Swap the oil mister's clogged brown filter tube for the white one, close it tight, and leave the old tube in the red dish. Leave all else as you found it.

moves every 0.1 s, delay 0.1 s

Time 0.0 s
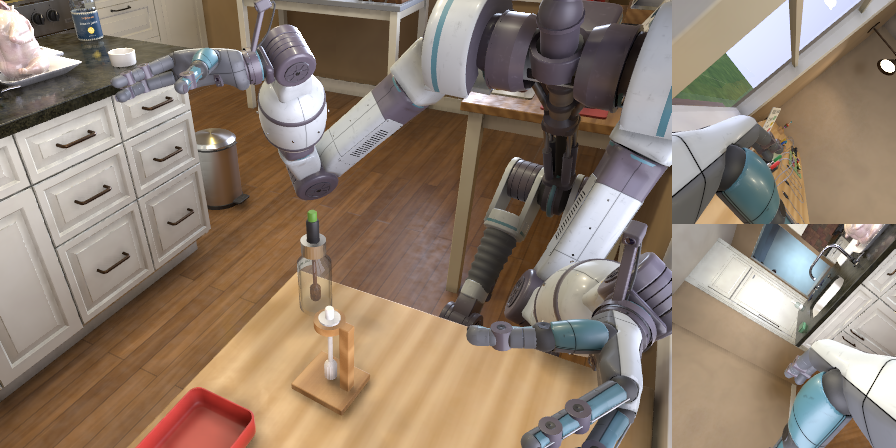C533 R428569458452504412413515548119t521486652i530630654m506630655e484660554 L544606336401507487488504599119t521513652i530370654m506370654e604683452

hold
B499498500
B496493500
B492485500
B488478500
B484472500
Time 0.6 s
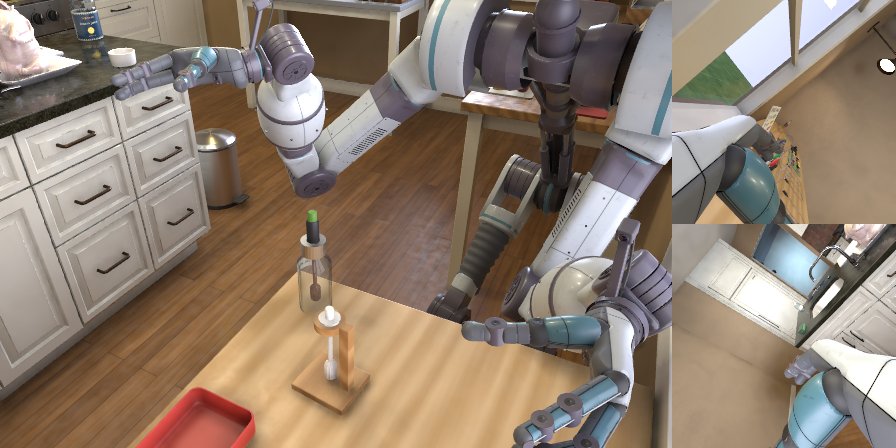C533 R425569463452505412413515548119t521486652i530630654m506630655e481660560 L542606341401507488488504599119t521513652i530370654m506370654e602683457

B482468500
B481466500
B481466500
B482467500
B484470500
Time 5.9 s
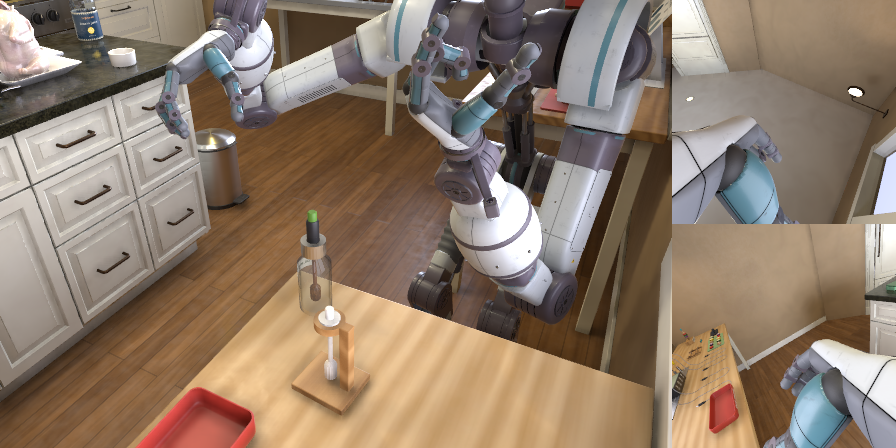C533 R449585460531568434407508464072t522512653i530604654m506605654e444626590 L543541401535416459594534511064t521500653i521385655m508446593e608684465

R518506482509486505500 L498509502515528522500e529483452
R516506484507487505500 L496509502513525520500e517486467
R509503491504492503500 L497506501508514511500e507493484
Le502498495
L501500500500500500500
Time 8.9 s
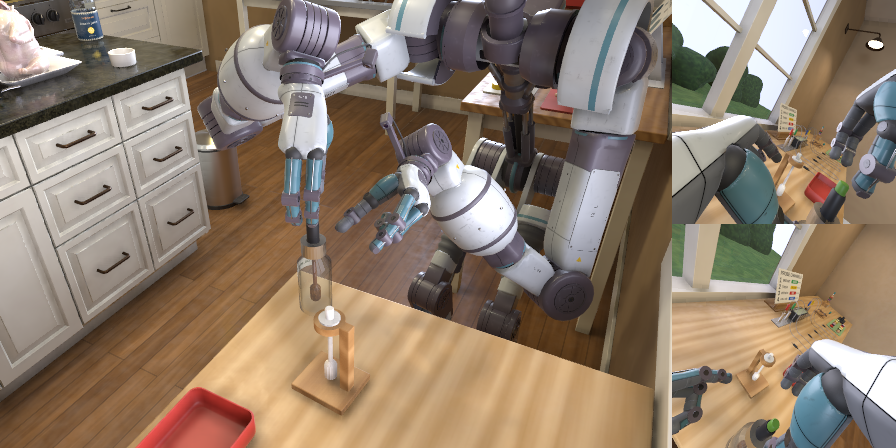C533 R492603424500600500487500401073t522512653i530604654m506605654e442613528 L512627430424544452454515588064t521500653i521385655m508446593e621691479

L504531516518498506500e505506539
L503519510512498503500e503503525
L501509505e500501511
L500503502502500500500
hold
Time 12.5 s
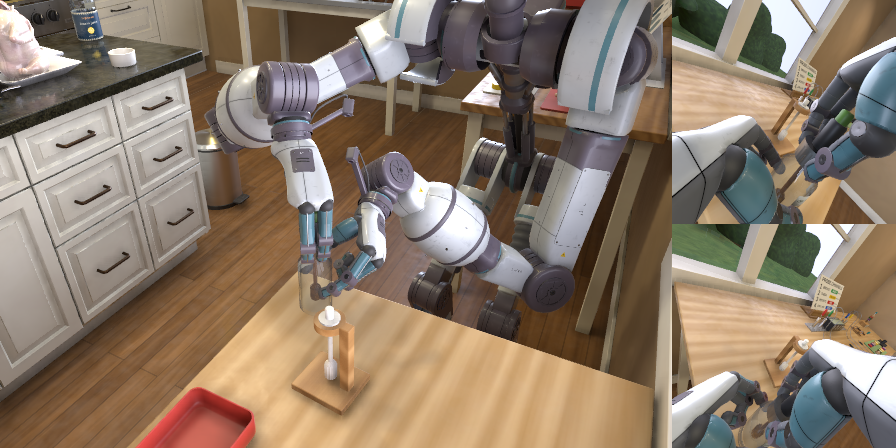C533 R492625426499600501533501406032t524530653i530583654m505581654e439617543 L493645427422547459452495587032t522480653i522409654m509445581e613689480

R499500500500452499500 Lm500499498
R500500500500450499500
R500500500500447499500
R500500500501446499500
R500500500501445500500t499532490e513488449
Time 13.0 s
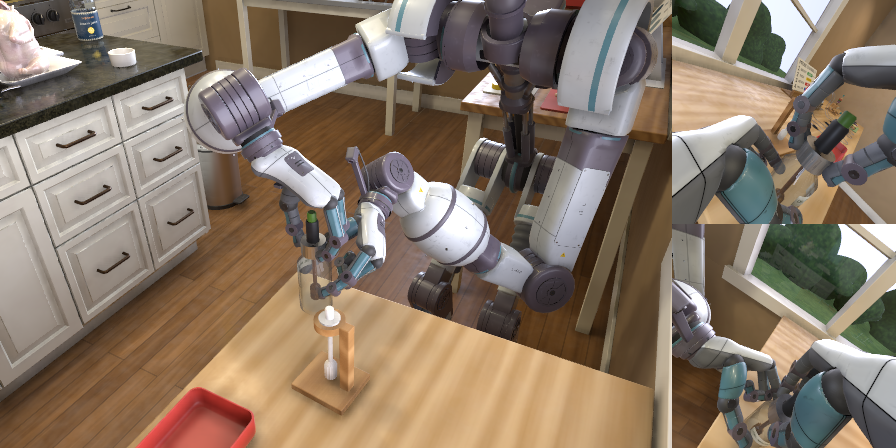C533 R492625427500600499595500469032t523530653i530583654m505582654e442613528 L493645427422547459452495587033t522480653i522409654m509444579e613689480

R500500499501444501500e507467453
R500500499501444501500e501445458
R499500500501445502500e500433463
R499499500501445502500e505429463
R498499499501446501500e509432468
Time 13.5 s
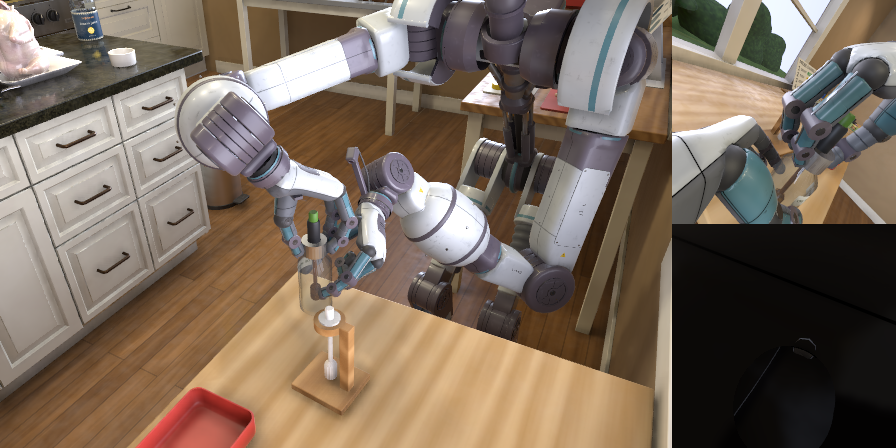C533 R492625427500600499578500563032t521530653i530583654m505582654e444587508 L493645427422547459452495587033t522479653i522408654m509444579e613690480

R498499499501449501500e512430473
R498499499500450502500e515428477
R499499500500448502500m502489496e517434481
R499499500500449501500e517445486
R499499499500459501500e515452492
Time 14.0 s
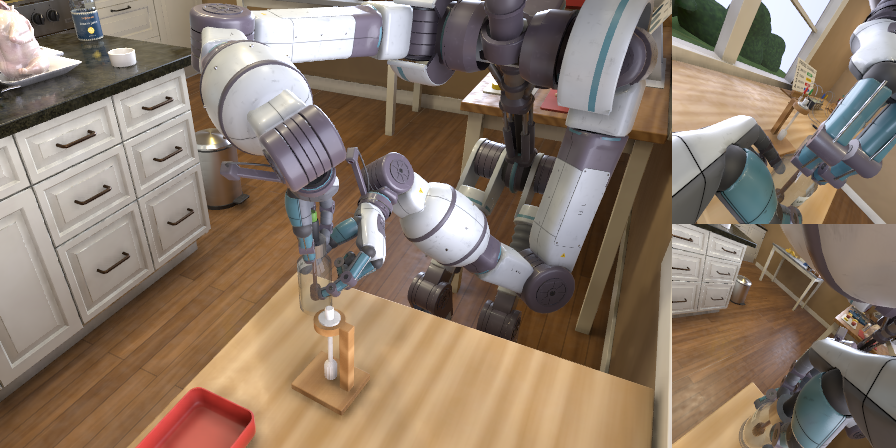C533 R492625427501600500495500600032t520530653i530583654m505583654e452555497 L493645427422547459452496588033t521479653i522408654m509444579e613690480

R499499499500472502500e512462496
R499499500500486501500
hold
R499499500499499500500t504532490
hold
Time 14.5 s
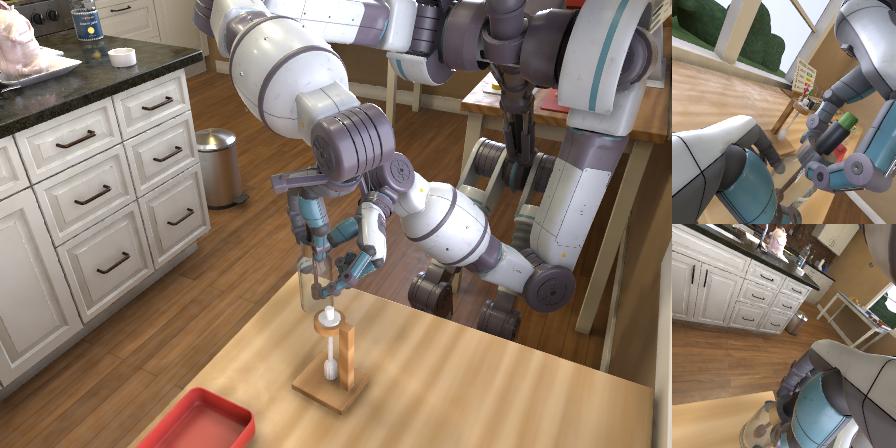C533 R491625426500600501461499592033t519530653i530583654m506583654e455545496 L493645427421547459452496588032t521479653i522409654m509444579e613689480

hold
Rt503521495i499486496m500492498e503492499
R500499500500501500500t500505499i500497499m500498499e505488498
R500499500500502500500t500499500i500501500m500501500e505487499
R500500500500503500500e504489500
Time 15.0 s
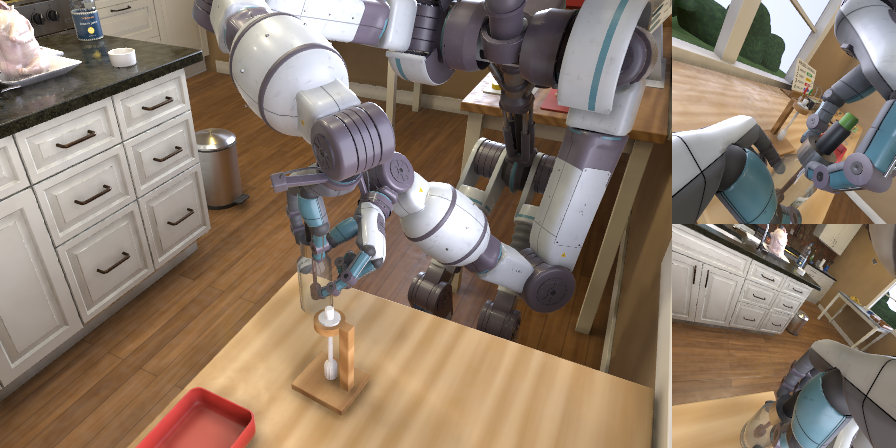C533 R491625426500600500461500592034t519529653i531583654m506583654e456543495 L493645427421547459452496588032t521479653i522408654m509444579e613689480

R499500500499505500500i500501500m500501500e502494500
R500500500499511500500t500500499i500501500m500501500
R499500500500527500500t500497500i500504500m500504500e497505502
R500500501500544500500t500496500e494507505
R500500501500552500500t500497500e489508512
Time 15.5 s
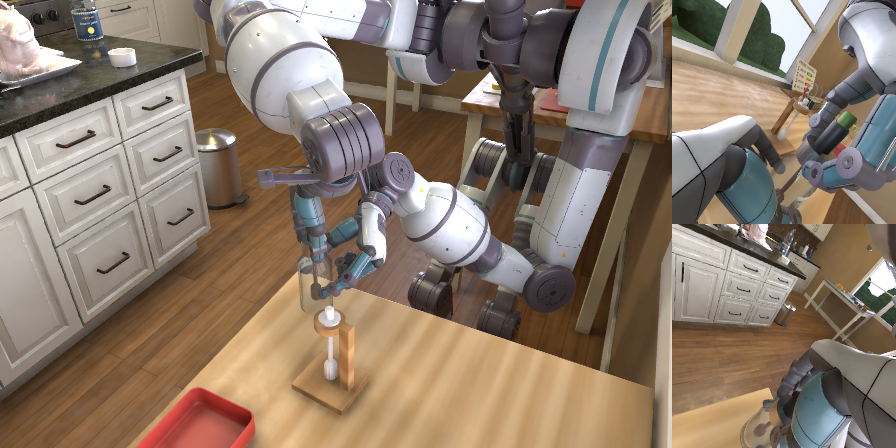C533 R491625426500600500490500599041t519526653i531587655m506588655e456542496 L494645427421547459452495588032t521479653i522409654m509444579e613690480

R500500501500554499500t501499500e484509520
R500501501500554499500t502502500i499500500 Lt504465491i505533491
R500501501499554499500
R500500500499554499500e477506540
R500499500499554499500e478500546
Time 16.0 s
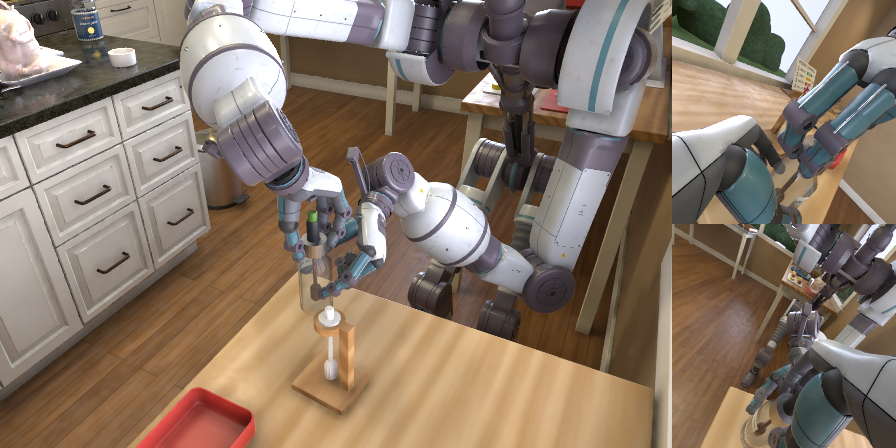C533 R492625427498600500576501565042t520526653i530589655m506589654e446546510 L493645427421547459452495588032t521479653i522408654m509444579e613690480

R500499501499554499500
R500500501498554498500
R500501501498554498500e485492553
R500499500498553499500e493478548
R501498499498550499500
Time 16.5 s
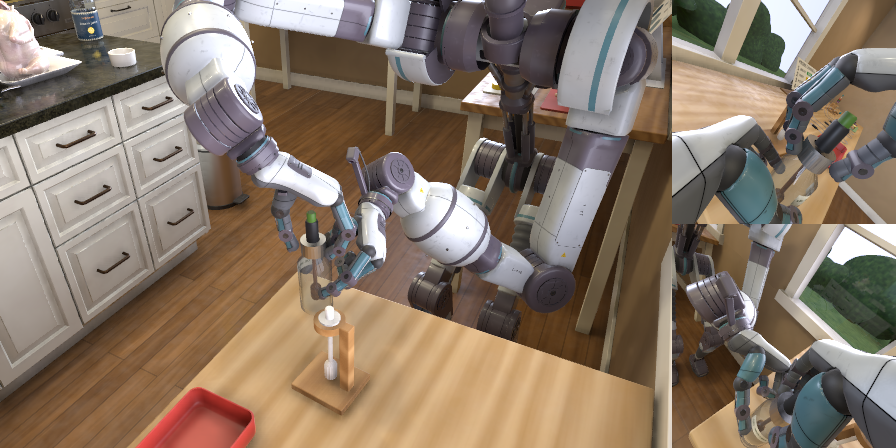C533 R492625427499600501596501473042t521526653i530589655m506589654e438540535 L493645427421547460452495588032t522479653i522408654m509444579e613690480

R501499499498546499500e507461530
R500499500498537499500
R500499500498526500500
R501500500499519500500
R500500500499516501500
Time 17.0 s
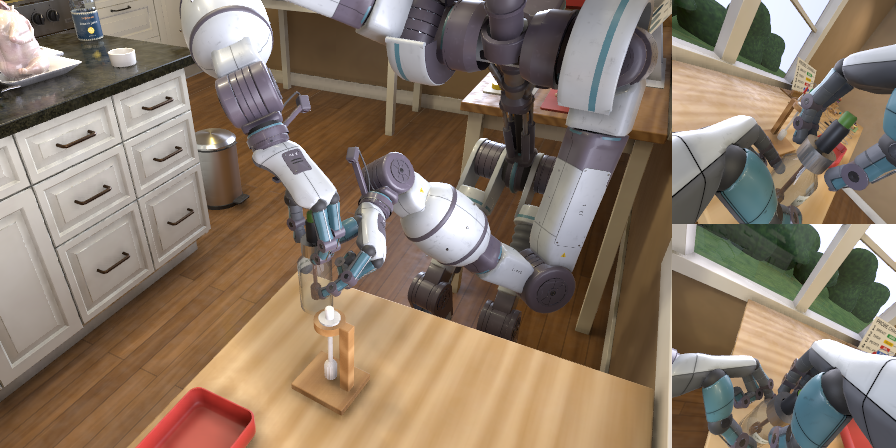C533 R492625426500600500561500421042t521526653i530589655m506589654e442525543 L494645427421547459452495588032t522479653i522408654m509444579e613690480

R500500500500515501500e523460492
R500499500500515500500
R500499500500515500500e521469492
R500500501500515501500e510486498
R500500501500514501500e504494500
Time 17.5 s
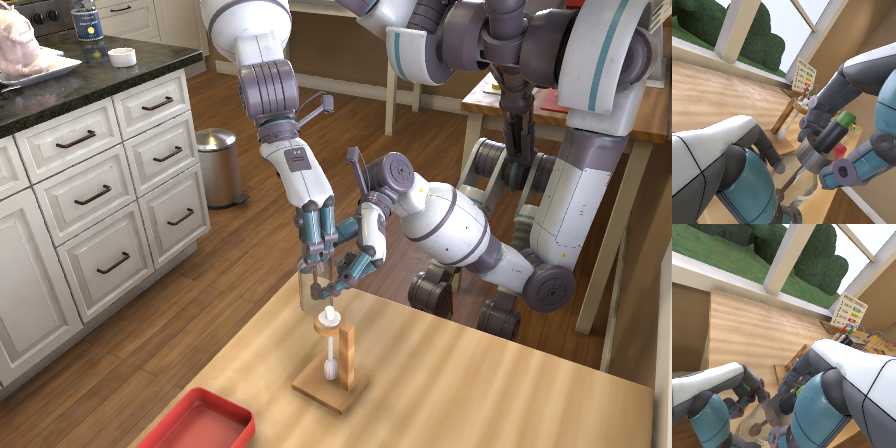C533 R492625426500600500534500406042t521526653i530589655m506589654e453507539 L494645427421547459452495588032t522479653i522408654m509444579e613689480

R499500500500515500500e506493498
R500500499500515500500e505493498
R501500500500515500500e499501501
R501499499499515500500e491511504
R499500500500515500500e486519506
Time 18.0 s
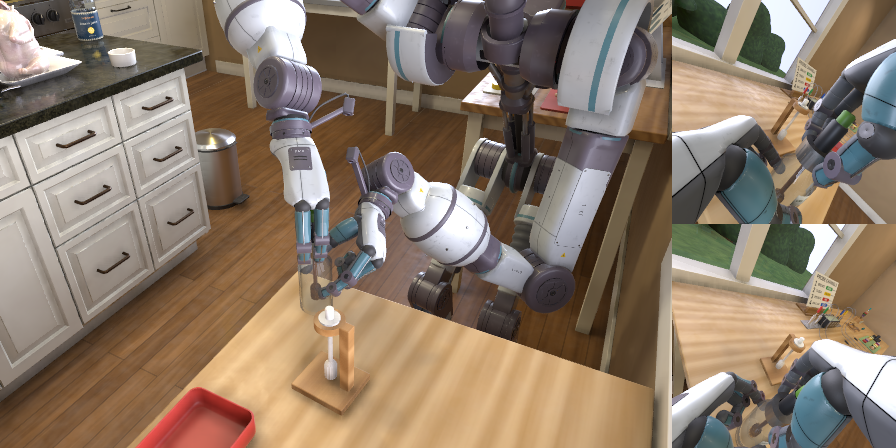C533 R492625426500600500508500400042t521526653i530589655m506589654e453507540 L494645427421547459452495588032t522479653i522408654m509444579e613689480

R499501500500520500500e480530505
R500501500500531500500e476542500
R500500499499541501500t501501501e483537486
R500500499500547501500
R501499498500551501500
